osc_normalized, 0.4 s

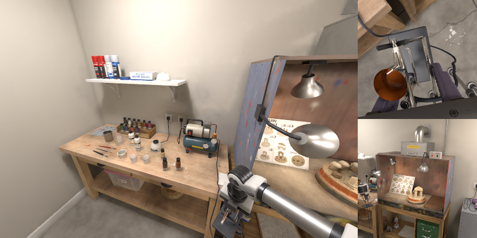R 584 -234 887, 10 -10 -99, -67 -74 1, 47. Base. Head 0 23. Camera 263 0 1453, 92 0 -39, 0 -100 0

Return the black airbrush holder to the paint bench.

[0.089, 0.098, 0.022, 0.000, 0.004, 0.056, 0.32, 0.000, 0.000, 0.000, 0.000, 0.000]
